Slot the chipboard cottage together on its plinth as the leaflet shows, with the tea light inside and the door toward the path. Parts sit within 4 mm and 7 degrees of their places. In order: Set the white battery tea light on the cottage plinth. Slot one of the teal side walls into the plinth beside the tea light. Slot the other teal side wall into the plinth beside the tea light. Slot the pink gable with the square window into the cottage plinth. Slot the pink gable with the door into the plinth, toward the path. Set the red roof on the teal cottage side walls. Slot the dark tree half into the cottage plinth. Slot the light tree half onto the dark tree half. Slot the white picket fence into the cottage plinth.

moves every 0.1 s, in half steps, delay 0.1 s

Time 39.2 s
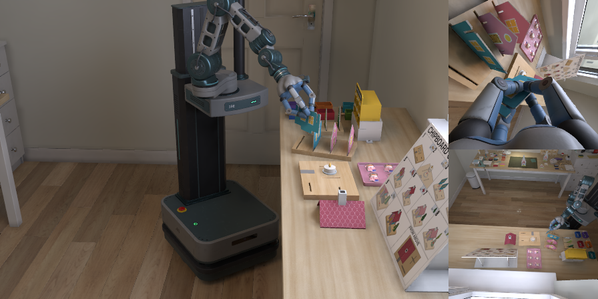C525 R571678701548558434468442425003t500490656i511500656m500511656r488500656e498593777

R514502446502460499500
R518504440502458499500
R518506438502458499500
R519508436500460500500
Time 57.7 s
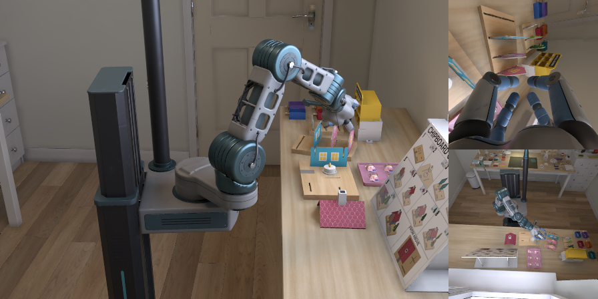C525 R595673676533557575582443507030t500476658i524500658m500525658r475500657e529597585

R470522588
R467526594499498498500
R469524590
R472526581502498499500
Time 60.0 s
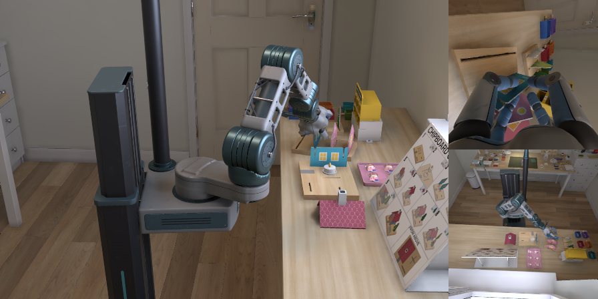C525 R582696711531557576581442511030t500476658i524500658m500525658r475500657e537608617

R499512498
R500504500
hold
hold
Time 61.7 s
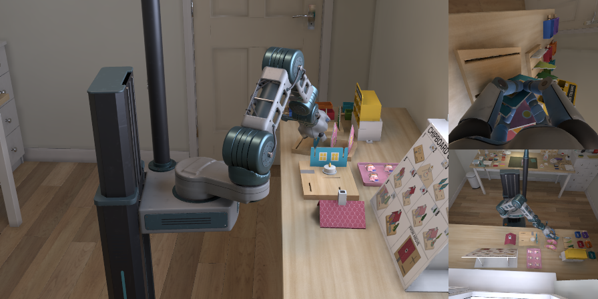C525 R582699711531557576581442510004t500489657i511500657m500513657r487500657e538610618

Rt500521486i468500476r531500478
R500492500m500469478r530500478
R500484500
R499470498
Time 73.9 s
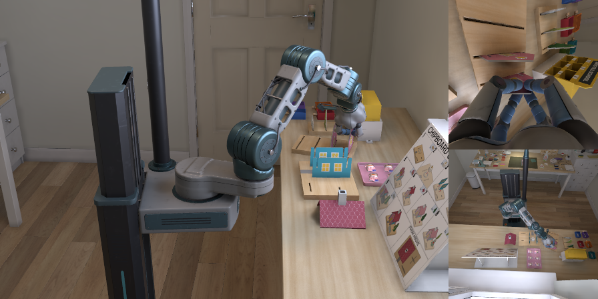C525 R611693699525576559586454523010t500486658i515500658m500514658r485500658e551609615

Rt500509495i486500492m500486492r514500492
Rt500517489i474500482m500474482r526500482
Rt500523485i467500475m500466474r533500475
R499496498t500521486i468500476m500468476r532500477
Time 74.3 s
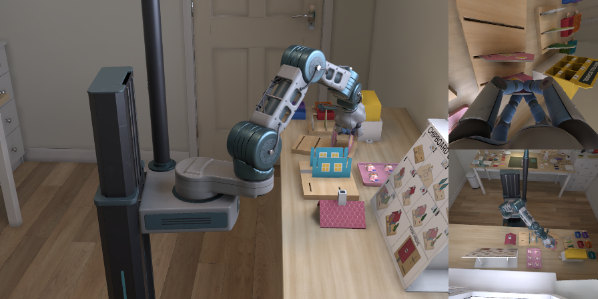C525 R611693699525576559586454523005t500488657i512500657m500512657r488500657e551609615

R499490498i469500477r531500478
R500478497t500520487
R500466494500498500500
R504456480500494500500
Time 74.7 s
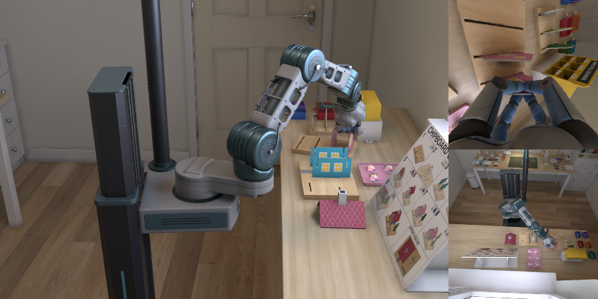C525 R610691699525576559586454523003t500489656i511500656m500511656r489500656e550608614

R513448463500490500500
R520446443500486500500
R521446429500480500500
R507452418501480502500
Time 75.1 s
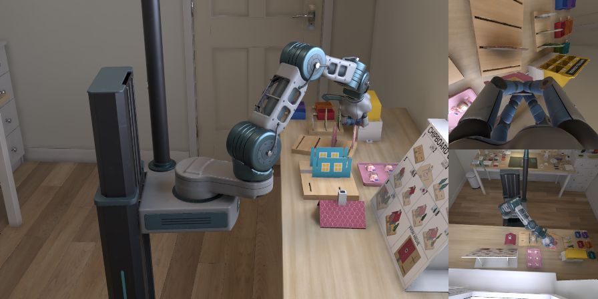C525 R613681692521576561584454529003t500489656i511500656m500511656r489500656e550604608

R484460414501482502500e490490432
R462470412500484503500
R449476415498484501500
R445482423498486501500
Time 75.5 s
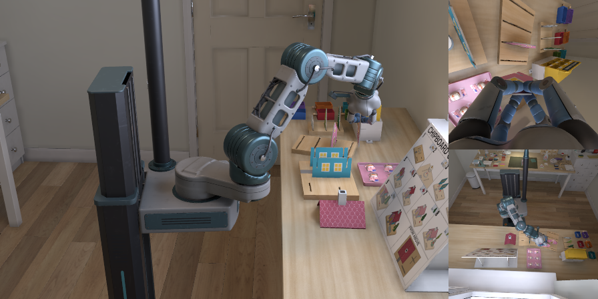C525 R610672674513576563579454539003t500489656i511500656m500511656r489500656e548602594

R447486432501488502500
R457492440501490502500
R466500450500492503500
R476504465498494501500
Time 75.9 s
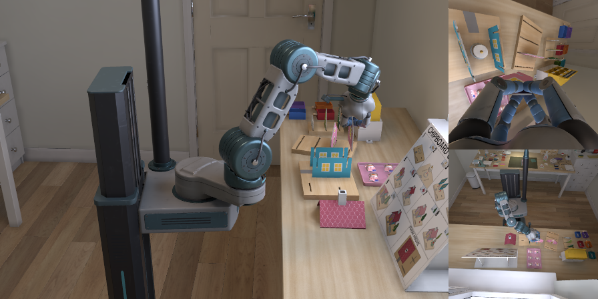C525 R600669659508576564576454546003t500489656i511500656m500511656r489500656e539597583

R486508478498496501500
R494508487
R498508494
R499506498500498500500
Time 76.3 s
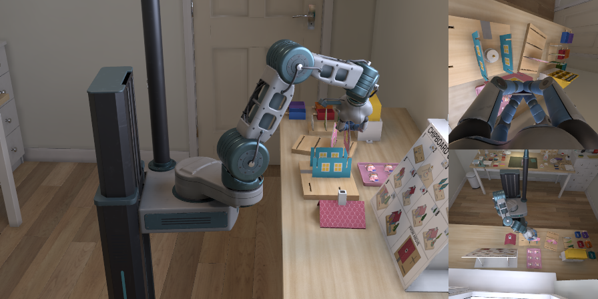C525 R596670653505577564575454548003t500489656i511500656m500511656r489500656e537597580

hold
hold
hold
hold
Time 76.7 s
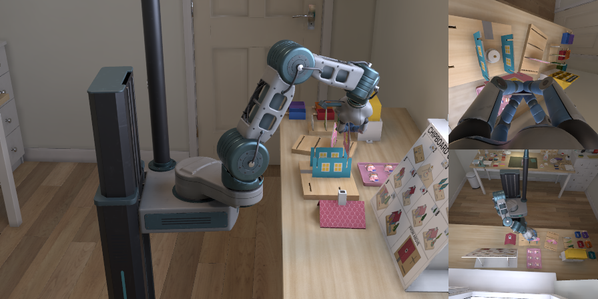C525 R596671653505577564574454549003t500489656i511500656m500511656r489500656e537597580

hold
R501502502501502502500
R501506502
R501506502
R500506500
R500508500
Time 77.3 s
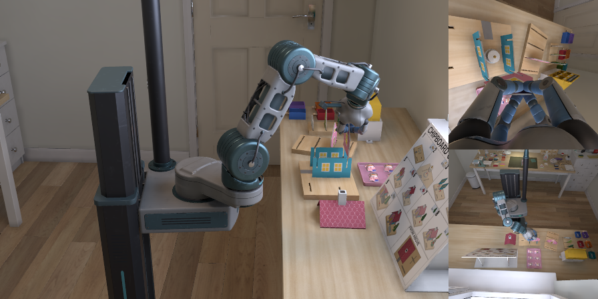C525 R596672653505576565575455548003t500489656i511500656m500511656r489500656e538597580

R500512500
R500512500
R500512500
R500510500
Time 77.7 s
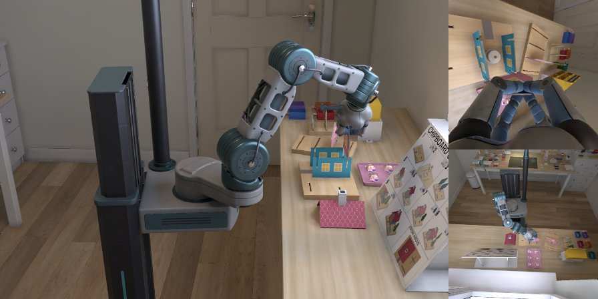C525 R596674653505576565575455548003t500489656i511500656m500511656r489500656e538597580

R500510500
R500510500
R500512500
R500512500
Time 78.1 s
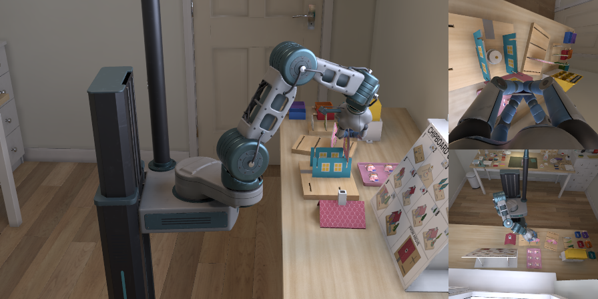C525 R596676653505576565575455548003t500489656i511500656m500511656r489500656e539598580

R500510500
R500510500
R500510500
R500512500
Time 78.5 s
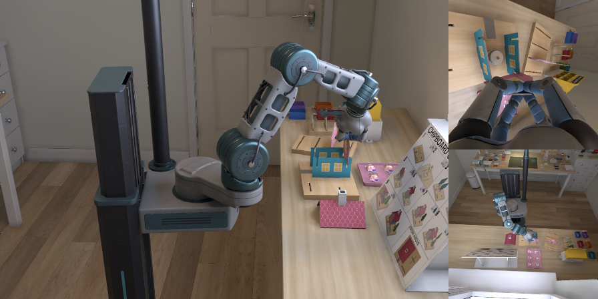C525 R596679653505576565575455548003t500489656i511500656m500511656r489500656e540598581

R499512498
R499512498
R500510500
R500510500
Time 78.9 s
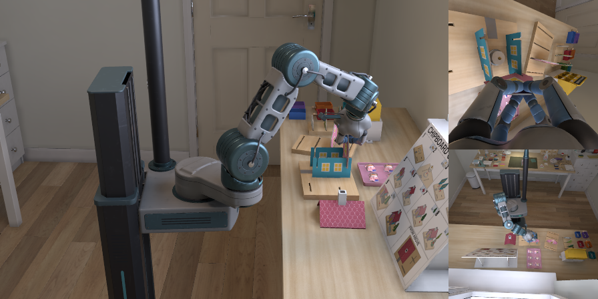C525 R596681653505576565575455548003t500489656i511500656m500511656r489500656e541599581

R500510500
R500510500
R500510500
R500512500
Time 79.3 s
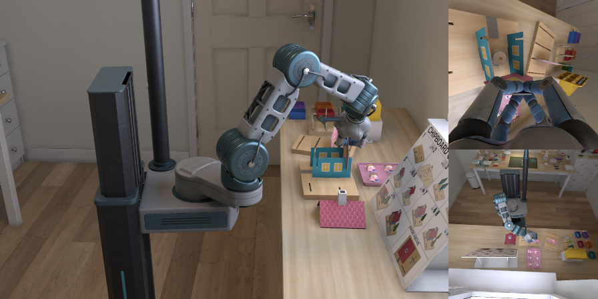C525 R596683653505576565575455548003t500489656i511500656m500511656r489500656e541600581

R500512500
R500512500
R500510500t500519488m500468476r530500479
R500510500
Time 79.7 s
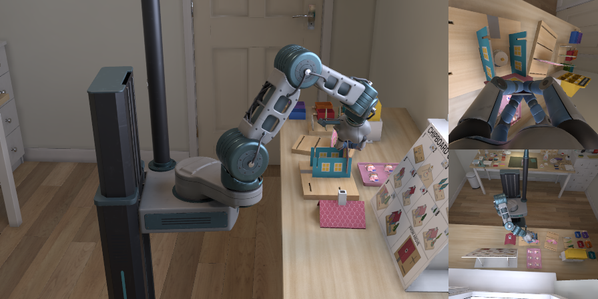C525 R596686653505576565575455548003t500489656i511500656m500511656r489500656e542600582

R500510500
R500512500
R500512500
R500512500
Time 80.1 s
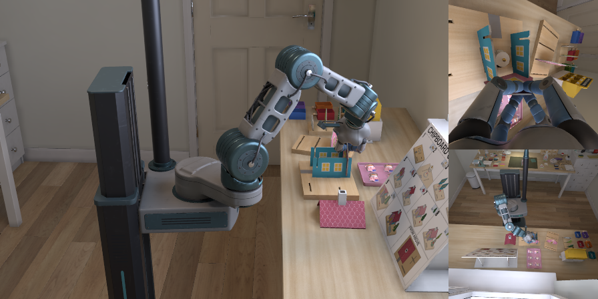C525 R596688653505576565575455548003t500489656i511500656m500511656r489500656e543601582

R500510500
R500510500
R500508500
hold
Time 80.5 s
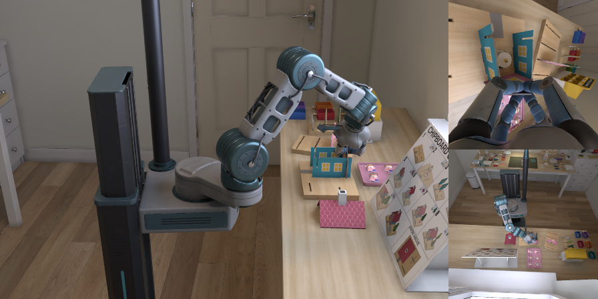C525 R596691653505576565575455548003t500489656i511500656m500511656r489500656e544602582

hold
Rt500515492i475500484m500475483r523500485
Rt500505497i491500495m500491495r508500495
Rt500499500i501500500m500501500r499500500
Rt500497500i503500500m500503500r497500500
Rt500495500i505500500m500505500r495500500
Rt500488500i512500500m500512500r488500500
Rt500487500i513500500m500513500r487500500
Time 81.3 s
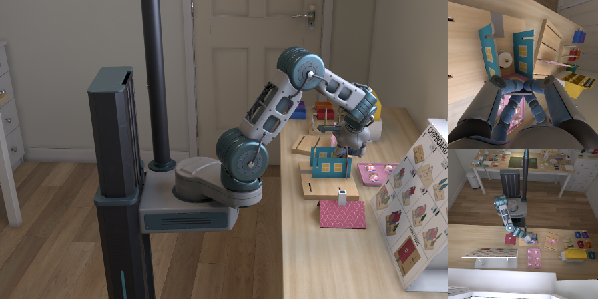C525 R596691653505576565575455548010t500486656i514500657m500514657r485500656e544602582

Rt500493501i508500501m500508501r492500501
Ri503500501m500502501r498500501
Ri500500501
Ri499500500m500499500
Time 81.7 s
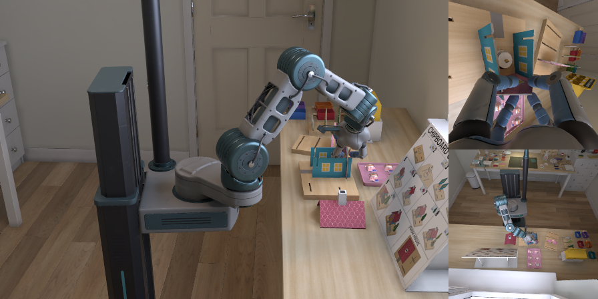C525 R596691653505576565575455548031t500475657i525500658m500525658r475500657e544602582

R500494497
R500488497
R500474500
R500462503
R500450516500502500500
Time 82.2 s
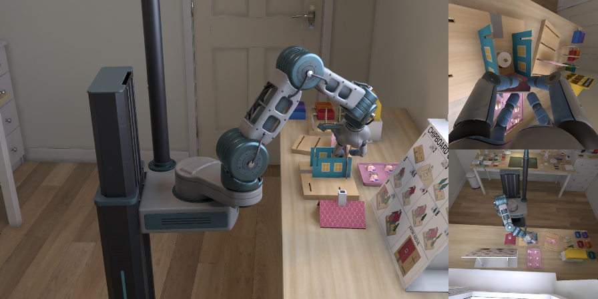C525 R596688653505576565575455548030t500475657i525500658m500524658r475500657e543601582

R500446531500506500500
R499458564500510500500
R500474589500514500500e491498542
R499488603500516500500
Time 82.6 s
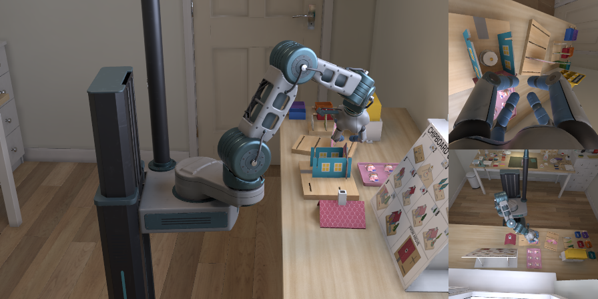C525 R596678660508576564577455544030t500475657i525500657m500524658r476500657e539598584

R499494603500518500500
R500496605499520498500
R499502603499518498500
R498504596500516497500
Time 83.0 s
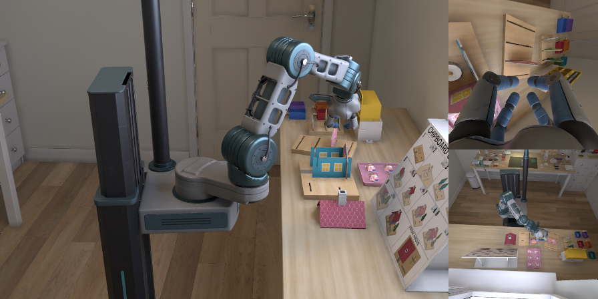C525 R596676682515577562582455535030t500475657i525500657m500524658r476500657e539598597

R500508584500516497500
R500512565500512497500
R500516550499508498500
R500516531500506500500
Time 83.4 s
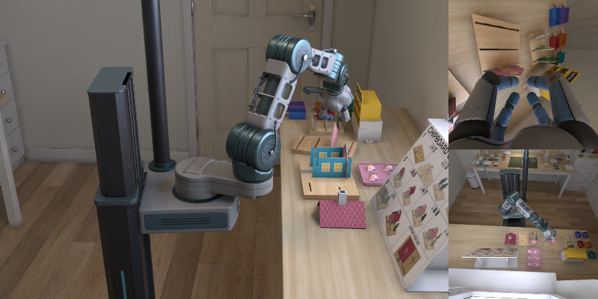C525 R596678700522577560585455526030t500475657i525500657m500524658r476500657e540600609

R500516518502504499500
R500510506
R498508501
hold
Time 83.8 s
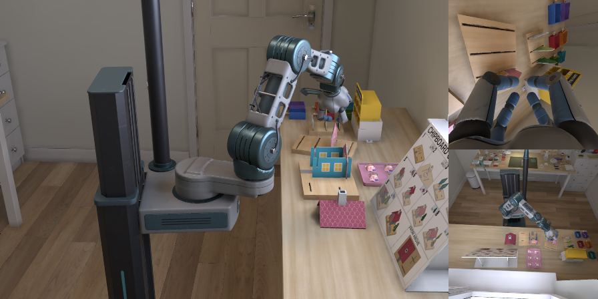C525 R596681705524576560586454524030t500475657i525500657m500524658r476500657e541601614

hold
R500500500
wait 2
R500508500
R500520500499502498500
